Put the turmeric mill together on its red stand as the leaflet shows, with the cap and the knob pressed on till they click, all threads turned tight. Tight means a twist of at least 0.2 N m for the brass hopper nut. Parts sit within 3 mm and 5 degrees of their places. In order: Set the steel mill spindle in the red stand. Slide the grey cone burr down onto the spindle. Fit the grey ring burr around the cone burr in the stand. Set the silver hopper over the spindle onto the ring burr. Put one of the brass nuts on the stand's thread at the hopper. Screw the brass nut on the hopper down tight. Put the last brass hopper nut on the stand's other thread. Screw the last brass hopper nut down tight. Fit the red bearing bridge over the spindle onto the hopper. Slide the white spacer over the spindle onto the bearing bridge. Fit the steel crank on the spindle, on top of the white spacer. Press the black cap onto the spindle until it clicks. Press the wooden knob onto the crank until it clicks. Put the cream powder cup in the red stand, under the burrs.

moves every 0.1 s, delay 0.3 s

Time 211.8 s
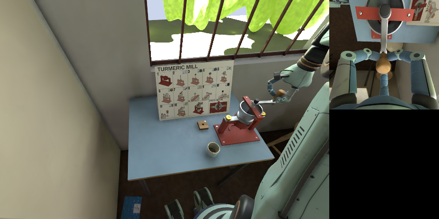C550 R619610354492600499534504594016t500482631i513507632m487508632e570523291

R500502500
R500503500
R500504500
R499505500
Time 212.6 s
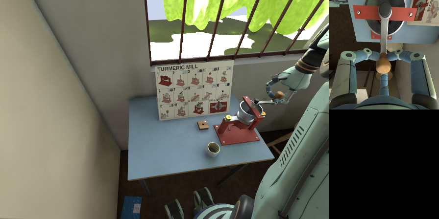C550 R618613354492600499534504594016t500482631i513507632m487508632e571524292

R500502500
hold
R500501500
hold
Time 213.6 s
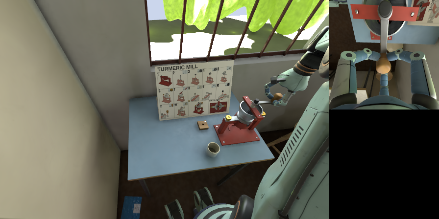C550 R618615354491600499534504594016t500482631i513507632m487508632e572524292

R499507499500500503500m526484474
hold
hold
R499504500
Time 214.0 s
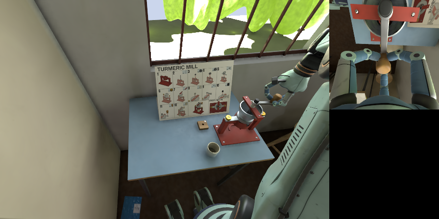C550 R618616354486599498533506594016t500483631i513507632m487508632e573526294

hold
Rt500519486i475486476m524484476
R499501500500500499500t500515489i478488481m520486481
R499497500500500498500t500513492i481490485m518487485
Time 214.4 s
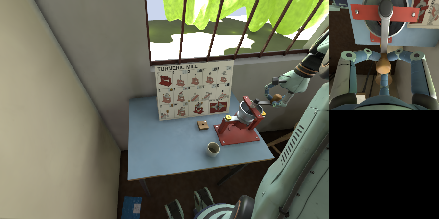C550 R618617354486599498533506594016t500483631i513507632m487508632e574526294

R499495500500500497500t500511493i483491487m516489487
R499494500500500496500t500510493i484492488m514490488
R499493500500500497500t500510494i485493490m513490490
R499492500500500498500t500509494i486493490m512491490
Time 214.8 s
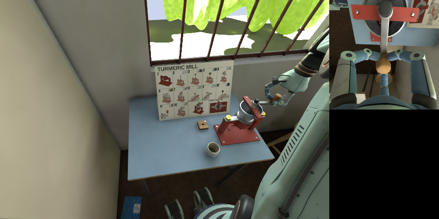C550 R618615354488599498533505594016t500482631i513507632m487508632e572525293

Rm512491491
R500498500500500499500i487494491m511492492
Rt500509494
Ri488494491
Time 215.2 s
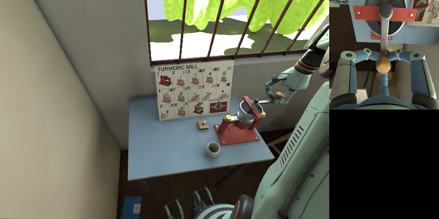C550 R618613354492600498534504594016t500482632i513507632m487507632e571524292

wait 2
R500501500
R500504500
R500505500
R500504500
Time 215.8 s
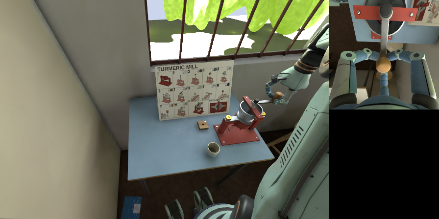C550 R618613354493600499534504594016t500482632i513507632m487507632e570524291

R500503500t500508495i489494492m510493492
hold
hold
hold
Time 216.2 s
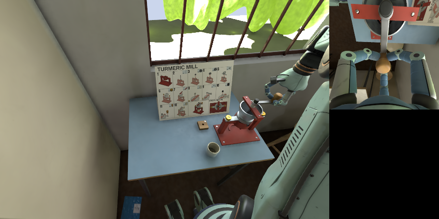C550 R618615354492600499533504594016t500482632i513507632m487507632e571524292

Rt500506496i491496494m508494494
Rt500502499i497498498m503498498
Rt500499500i501500500m499500500
Rt500497500i503501500m498502500
Rt500495500i504502500m496502500
Rt500488501i512508500m489507500
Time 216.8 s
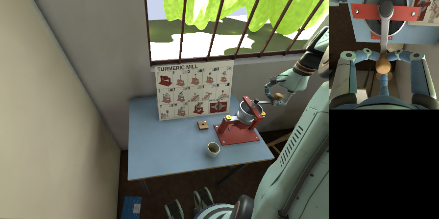C550 R618615354492600499533504594017t500481632i513507632m486507632e571524292

Rt500492501i510507500
Rm493504500
Rm498501500
hold
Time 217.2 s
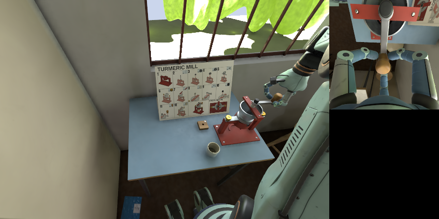C550 R618615354492600498534504594034t500472632i521512632m479512632e571524292

hold
Rt500499502i502501502m498501502
Rt500488510i511506510m489507510
Rt500469515i528516515m472516515
Rt500456511i537521512m463522512
Rt500463503i533519504m467519504
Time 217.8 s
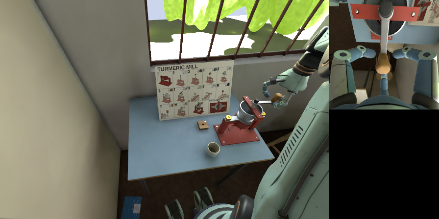C550 R618615354492600499534504594045t500469634i526516634m474515634e571524292

Rt500478499i520511499m480512499
Rt500491498i509505498
hold
hold
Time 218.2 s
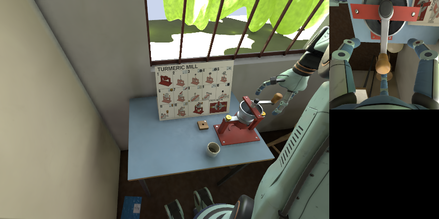C550 R618615354492600499534504594136t500423648i566538648m434538648e571524292

hold
R499486499t500513500i489494500m511494500
R498471498t500513500
R491462495t500511500i490494500m508495499
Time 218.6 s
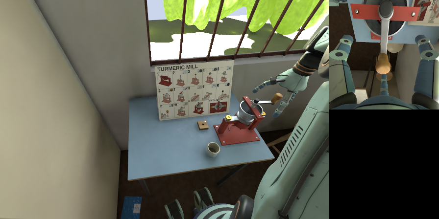C550 R618615354492600499534504594142t500418647i571541646m429541647e571524292

R483461491501498501500t500506500i491495500m508495499
R481472489502489501500t500505500i490494500m509495500
R483487490503480502500t500505500i490494500m510494500
R483496491504474503500t500506500i491494500m510494500
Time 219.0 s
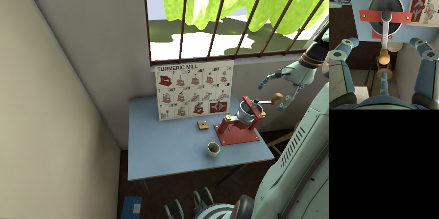C550 R616602352492600499533504594121t500432647i559534647m440535647e566520286

R482498490504472503500t500507500i490494500m510494500
R478500487504472503500t500508500i491495500m509494500
R475502485505473503500t500508500i496498500m504498500
R472503484505473503500t500508500i497499500m504498500
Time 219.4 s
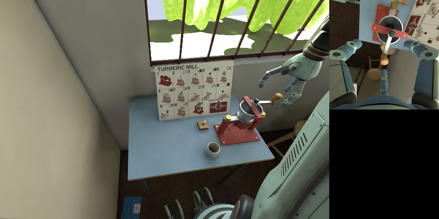C550 R607597348489599502502499600098t500439647i547527647m452528647e561516280

R472503483504472503500t500508500
R472503484504472503500t500499499i495497499m505497499
R472503484505472503500t500505499i489493498m511493498
R472504484505472503500t500504499i497498499m503498499
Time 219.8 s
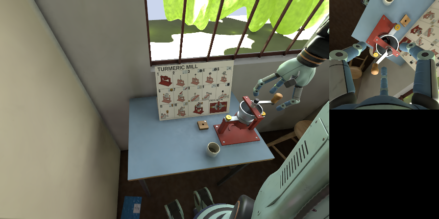C550 R596598341484599503462491592081t500449647i541524647m459524647e554513272

R472504484504473503500t500504500i504502500m497502500
R472503484504473503500m494504501
R472503484505472503500
R473504484505472503500
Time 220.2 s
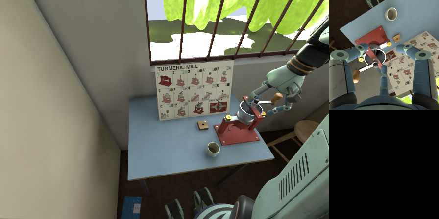C550 R584599334479598503428483567067t500454646i534520646m466520646e548511265

R474505486504473503500
R477507488504472503500
R480509489504473503500
R480516488504477503500
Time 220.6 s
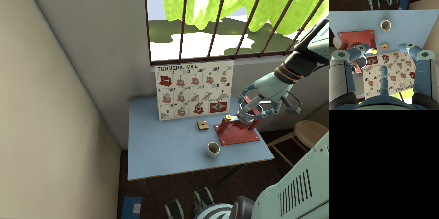C550 R571601327475597500408476530075t500454646i540523646m461523647e544510258

R480525489503482502500
R485538492502490501500
R490549494
R495554497
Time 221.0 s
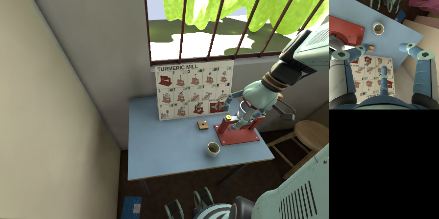C550 R562607322472596496405471493075t500454646i540523646m461523647e543510256

R499553499500500500500
R500549500
R500544500
R500536500
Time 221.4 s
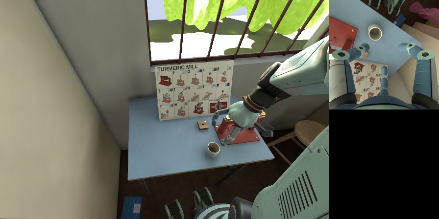C550 R558629320471596495405470487075t500454646i540523646m461523647e548512267

R500526500
R500513500
R500504499
hold
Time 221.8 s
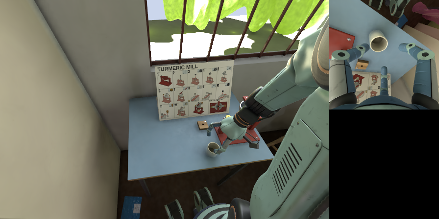C550 R558646320471595494405470487075t500454646i540523646m461523647e552516280

hold
R500509500
R500519500
R501524500
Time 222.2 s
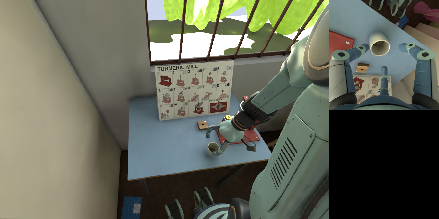C550 R558648320471596495405471487075t500454646i540523646m461523647e553516281

R501525500
R500521500
R500515500
R500507500
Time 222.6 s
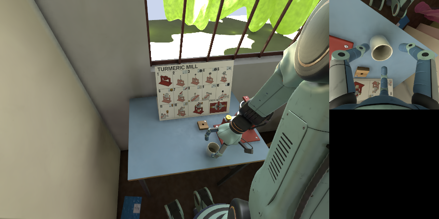C550 R558657319471596495405470487075t500454646i540523646m461523647e556521290

hold
hold
R500500500t500505500i496498500m504497500
hold
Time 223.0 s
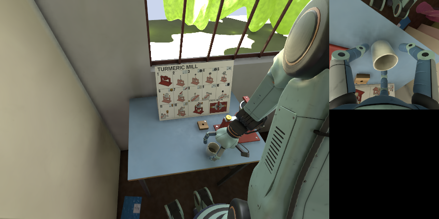C550 R558662320471596495405471487075t500454646i540523646m461523647e557523293

Rt500505500m504497500
Rt500505500i496498500m504498500
Rt500505500i496498500m504498500
Rt500505500m504498500
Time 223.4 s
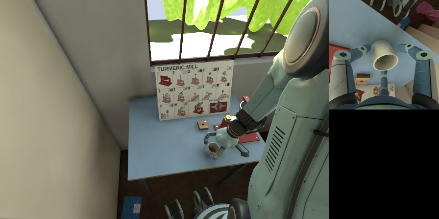C550 R558662320471596495405471487067t500459646i536521646m464520647e557523293

Rt500505500i496498500m504498500
Rt500505500i496498500m504498500
Rt500500501m504497500
Rt500499500i497498501m500499500
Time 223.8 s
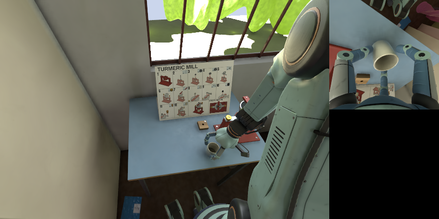C550 R558662320471596495405471487057t500465647i533519646m468518647e557523293

Rt500503499i499499500m503498499
Rt500508498i494496499m507496498
Rt500512497i490494496m513493496
Rt500511497i488493496m514492496
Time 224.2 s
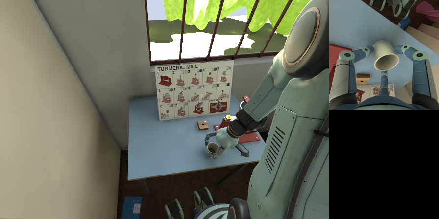C550 R558662320471596495405471487054t500466647i530517647m469518647e557523293

hold
hold
R500494500m512492496
R500487500
R500483500
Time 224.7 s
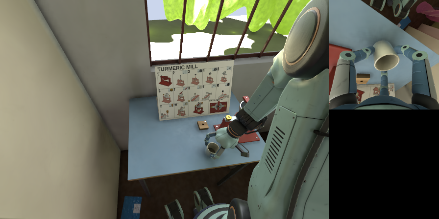C550 R558662320471596495405471487051t500468647i530517646m470518647e557523293

R500482500
R500488500
R500496500
hold
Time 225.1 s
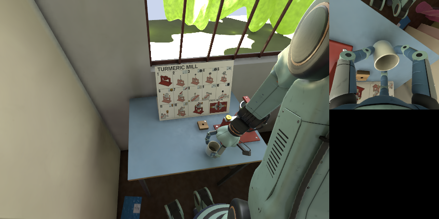C550 R558656320471596495405471487051t500468647i530517646m470518647e555519287

hold
B499500500
B490500500
B475500500
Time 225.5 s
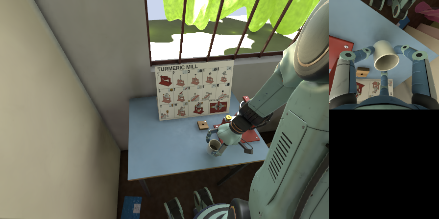C550 R558654319471596495405471487051t500468647i530517646m470518647e555519286

Ri488495496m512491496 B461500500
B454500500
B458500500
B470500500
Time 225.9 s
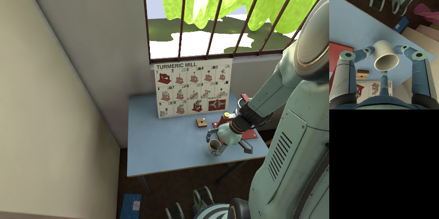C550 R558655319471596495405471487051t500468647i529517646m470517647e555519286

B487500500
hold
hold
hold
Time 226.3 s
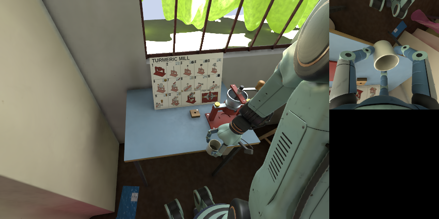C550 R558654320471596495405471487051t500468647i529517646m470517647e554519288

hold
hold
hold
R504492502
